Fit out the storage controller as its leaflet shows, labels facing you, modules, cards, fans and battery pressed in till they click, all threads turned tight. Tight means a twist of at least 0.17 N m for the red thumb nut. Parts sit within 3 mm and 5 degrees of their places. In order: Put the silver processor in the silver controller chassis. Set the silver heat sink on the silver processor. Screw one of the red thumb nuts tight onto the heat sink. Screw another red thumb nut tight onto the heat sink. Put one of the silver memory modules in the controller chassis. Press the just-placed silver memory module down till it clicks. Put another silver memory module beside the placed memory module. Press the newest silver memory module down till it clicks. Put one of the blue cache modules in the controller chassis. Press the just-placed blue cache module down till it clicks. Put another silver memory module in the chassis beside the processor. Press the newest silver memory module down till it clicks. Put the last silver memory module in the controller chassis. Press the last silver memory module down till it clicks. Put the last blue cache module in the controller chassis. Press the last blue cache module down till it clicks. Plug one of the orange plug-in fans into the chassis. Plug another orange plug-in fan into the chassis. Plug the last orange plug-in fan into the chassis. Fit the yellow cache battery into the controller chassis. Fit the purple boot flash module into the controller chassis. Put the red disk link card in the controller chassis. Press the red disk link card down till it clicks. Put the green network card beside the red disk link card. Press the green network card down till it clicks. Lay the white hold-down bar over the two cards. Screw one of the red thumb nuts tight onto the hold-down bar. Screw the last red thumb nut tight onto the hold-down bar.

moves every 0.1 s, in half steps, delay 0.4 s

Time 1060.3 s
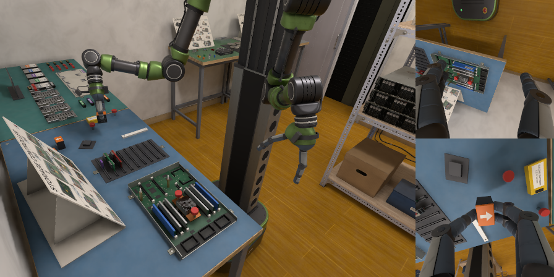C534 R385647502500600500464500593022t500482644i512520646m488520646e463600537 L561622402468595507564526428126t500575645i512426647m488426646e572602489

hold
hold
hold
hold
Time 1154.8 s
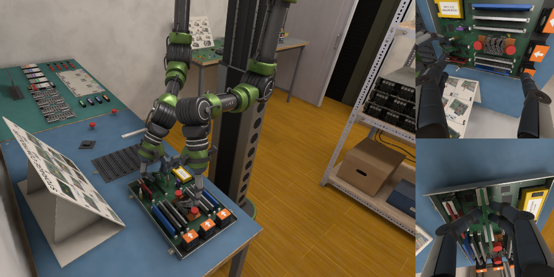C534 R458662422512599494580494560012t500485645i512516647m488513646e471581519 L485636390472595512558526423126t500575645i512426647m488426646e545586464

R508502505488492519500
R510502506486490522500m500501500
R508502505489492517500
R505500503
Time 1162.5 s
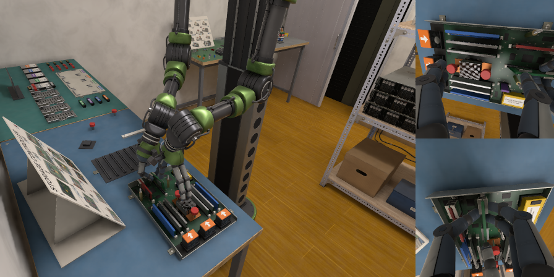C534 R457663424512599497575493565008t500484644i512512646m488506645e470581520 L476650400504598479437518575126t500575645i512426647m488426646e543585462

L500516500
L500516500
R503508502503500502500 L502514501
R506508502506500506500 L504514500
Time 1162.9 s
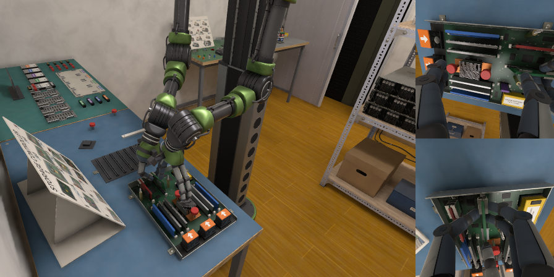C534 R457663424513599497575493565008t500484644i512512646m488506645e470581520 L476650400504598479437519575126t500575645i512426647m488426646e543585462

R507508500510500511500 L507516500
R508510498511500512500 L510520499
R508510498511498512500 Lt500499501
L507516500498498496500
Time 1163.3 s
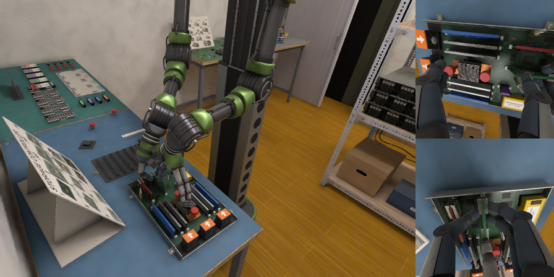C534 R457663424512599497575493565008t500484644i512512646m488506645e470581519 L476652400503598479437518575126t500575645i512426647m488426646e543585462

Lt500498501
R503508502502500501500
Lt500497502
Lt500497502
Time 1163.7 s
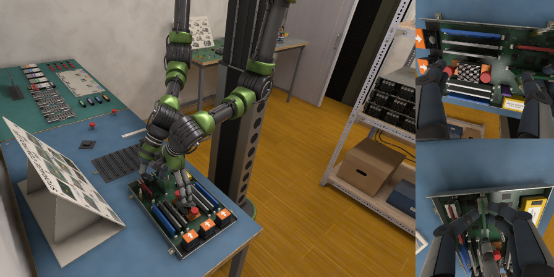C534 R457663424505600502576494565008t500484644i512512646m488506645e471580516 L476654400502598480437517575126t500577645i512426647m488426646e543585462

Rt500509497i500489495m500495498 L502510504t500497502
R503504502t500503499i500496498m500498499 L502512504t500496501
Rt500499500i500501500m500501500 L502514504t500496501
R502502501t500498500i500502500m500502500 L505518503t500496501
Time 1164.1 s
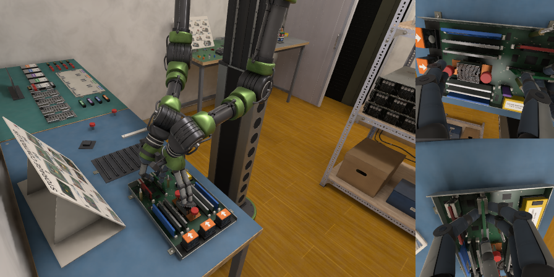C534 R457664424504600503576495565008t500484644i512512646m488506646e472580515 L477654400502598480436517575126t500577645i512426647m488426646e543585462

R502498501t500497500i500504500m500504500 L506518502
R501494503 L508520503t500496502
R500488504 L508522503493500493500t500495502
R497480505 L511526502
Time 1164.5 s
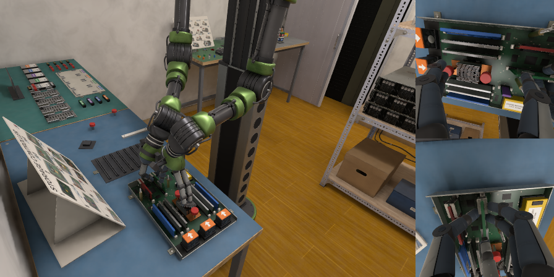C534 R457664424504600503576494565011t500482644i512512646m488507646e472580515 L476654400502598481436516575126t500576645i512426647m488426646e543585462

R493472507 L511530502492500490500t500493503
R489466510 L511532502490500489500
R487466513 L511534502t500492504
R489474510i500502501m500507501 Lt500491504
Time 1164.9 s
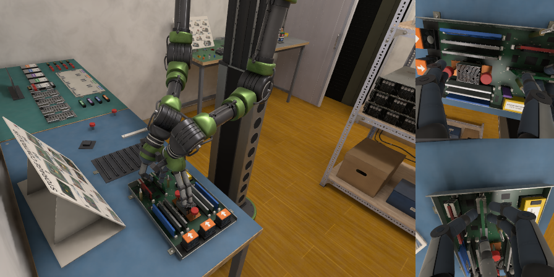C534 R457663424504600504576494565017t500479644i512516646m488510645e472580515 L477655399501598481436515575126t500578644i512426647m488426646e543585461

Rt500501501m500508501 Lt500490504
Ri500503501 Lt500490504
Rm500504500
Rm500502500 Lt500491504
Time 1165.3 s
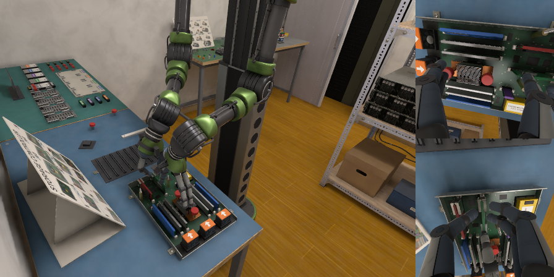C534 R456658425504600503576494565017t500479644i512516646m488510646e471581518 L477656399500598481436515575126t500578644i512426647m488426646e543585461

L507520504
R496490510500506500500t500496500i500504500m500505500 L505516503
R490472524500520500500 L504510505
R480462547501532503500 L501504506
R472464567501542503500i500502500 L500500504t500491503
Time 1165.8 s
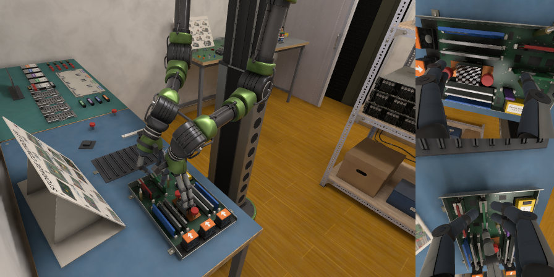C534 R455656426505600504576494565022t500480645i512519647m488518646e471581519 L477657399501598481436515575126t500576645i512426647m488426646e543585461

R466474585501548503500t500499500 L500496504t500491503
R462486594501550503500 L501492503
R463494597502552504500 L501486503
R462496599502550504500 L502478501498500496500t500496501
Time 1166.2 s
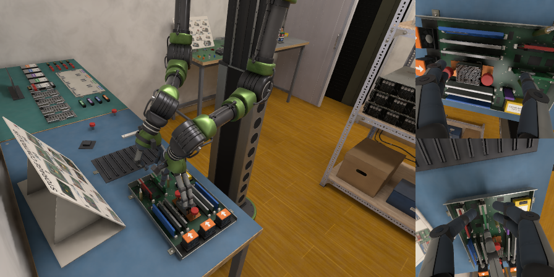C534 R453652430504600503582495556029t500477645i512522647m488523646e471582522 L477657399502598480436516575126t500575646i512426647m488426646e543585462

R463498597502550504500 L503466499498506499500t500501500
R460498598501550503500 L502450497498518499500t500506498
R460498598501552503500 L505444492496530502500t500507497
R459498599501552503500 L509446486495542504500t500506498
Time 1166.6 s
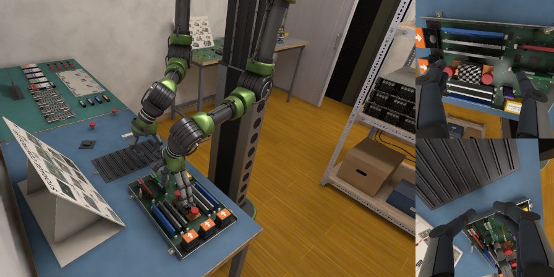C534 R447650444504600502595496531030t500476645i512523647m488523646e471585533 L477655399504597478437520575124t500568648i512426647m488426646e543585462

R460498598501552503500 L514452485492546505500
R462498599501550503500 L520458484490550505500
R462498599502550504500 L527464487488550504500
R462498599502550504500 L532466487486550503500
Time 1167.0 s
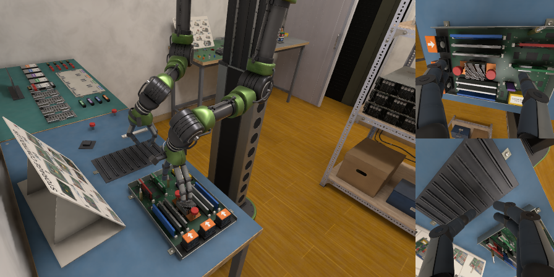C534 R440650459503600501600497503030t500476645i512523647m488523646e472586543 L477648398502597476445521581126t500573646i512426647m488426646e543585462

R462498599501550503500 L535468489485548502500
R461498596501550503500 L538470488483548501500
R460500598501552503500 L541472491481548500500
R460500598501552503500 L543472492479548499500
